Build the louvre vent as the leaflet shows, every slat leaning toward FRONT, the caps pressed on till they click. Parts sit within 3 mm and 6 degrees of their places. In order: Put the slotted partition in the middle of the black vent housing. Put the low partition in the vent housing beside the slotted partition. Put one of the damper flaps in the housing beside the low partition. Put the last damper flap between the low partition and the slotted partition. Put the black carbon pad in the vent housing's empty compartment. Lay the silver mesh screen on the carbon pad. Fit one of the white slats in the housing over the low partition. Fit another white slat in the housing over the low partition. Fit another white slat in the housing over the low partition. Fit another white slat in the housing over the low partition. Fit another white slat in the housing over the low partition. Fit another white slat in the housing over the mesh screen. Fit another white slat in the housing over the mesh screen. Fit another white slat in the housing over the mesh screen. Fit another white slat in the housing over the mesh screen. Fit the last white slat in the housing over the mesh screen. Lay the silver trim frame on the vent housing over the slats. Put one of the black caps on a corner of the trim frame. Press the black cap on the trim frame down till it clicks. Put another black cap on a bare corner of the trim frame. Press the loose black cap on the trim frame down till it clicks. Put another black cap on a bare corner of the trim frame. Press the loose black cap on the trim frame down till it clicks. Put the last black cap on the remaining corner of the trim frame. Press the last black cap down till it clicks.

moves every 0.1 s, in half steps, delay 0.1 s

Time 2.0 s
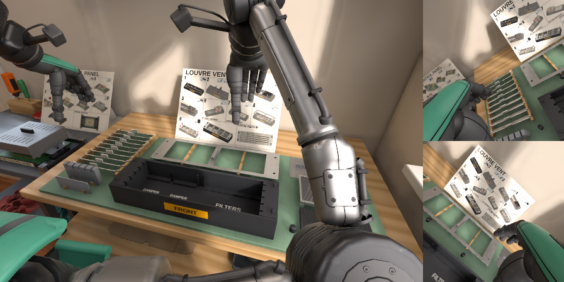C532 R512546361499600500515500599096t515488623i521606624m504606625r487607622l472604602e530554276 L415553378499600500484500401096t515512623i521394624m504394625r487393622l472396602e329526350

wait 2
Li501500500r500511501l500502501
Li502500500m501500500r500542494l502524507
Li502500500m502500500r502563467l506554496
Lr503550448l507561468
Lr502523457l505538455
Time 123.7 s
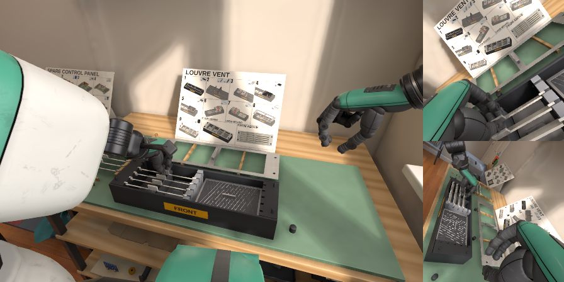C532 R559558343486598512425481564015t515532624i523561625m506562625r490541566l479539560e575559253 L465602374504599513473513405000t515460624i524446626m506445625r490458556l478458551e371542343

L500500500t501490497i499506498m500505498r500499499
Lt500497499i500502499m500502499r500499500
Lt500501500i500499500m500499500r500501500
Lt500501500i500498500m500498500r500501500
Lt500501500i500498500m500498500
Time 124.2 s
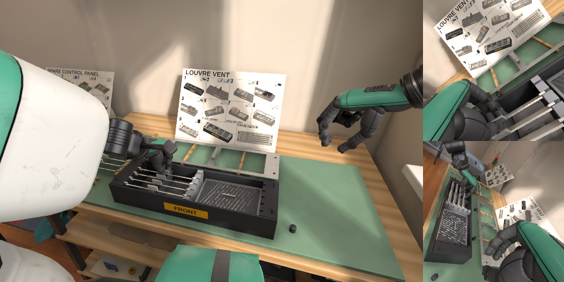C532 R559558343486598512425481564015t515532624i523561625m506562625r490541566l479539560e575559253 L465602374504599513473513405001t514462625i524446626m506445625r490458556l478458551e371542343

Lt500502500i500497500m500497500
Lt500504500i500496500m500496500
Lm500498500
Lt500504500
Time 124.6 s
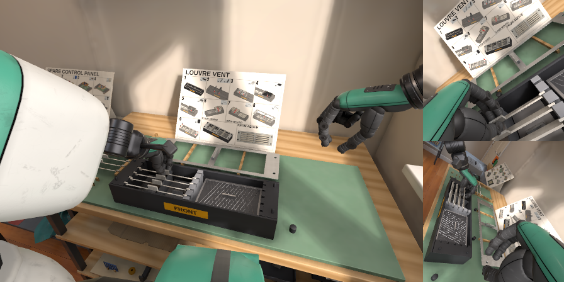C532 R559558343486598512425481564015t515532624i523561625m506562625r490541566l479539560e575559253 L465602374504599513473513405006t514463624i524442626m506441625r490458556l478458551e371542343

hold
L500496498t500504500
L500484498t500505501
L496470501
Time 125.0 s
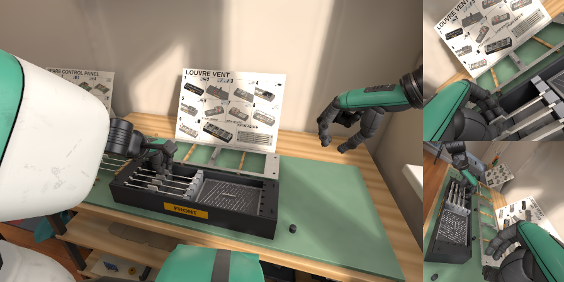C532 R559558343486598512425481564015t515532624i523561625m506562625r490541566l479539560e575559253 L465601374504599512473513405008t515464624i524440626m506441625r490458556l478458551e371542343

L484460513
L468458531t500499500r500502503l500500503
L447472552498502500500r500501506l501502505
L430488571m500499500r500501505l501503504e446510478
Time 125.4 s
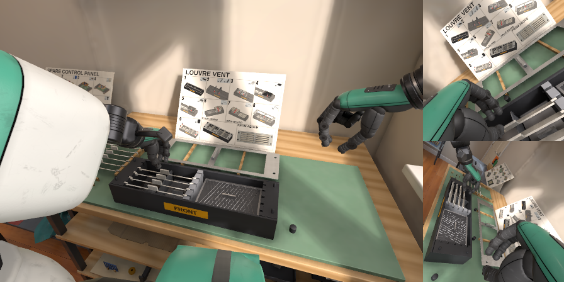C532 R559558343486598512425481564015t515532624i523561625m506562625r490541566l479539560e575559253 L461594377504599513473513405012t515468625i524440626m506441625r490459557l478458552e367540341

L421496578r500500503l501502504e446512476
L419498579500500500500r500500502l501501503e452514477
L421500578r500500502l500500502e459516480
L421498580498502500500r500500502l500500502
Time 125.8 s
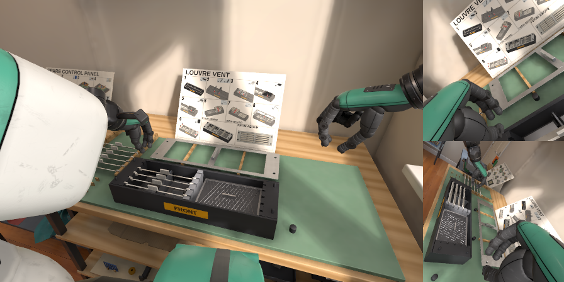C532 R559558343486598512425481564015t515532624i523561625m506562625r490541566l479539560e575558253 L446593393504599511472512405011t515467624i524440626m506440625r490460563l479461557e356543337

L421498580r500500502
L421496578r500500502
L421498578
L422500576500500502500e493508497
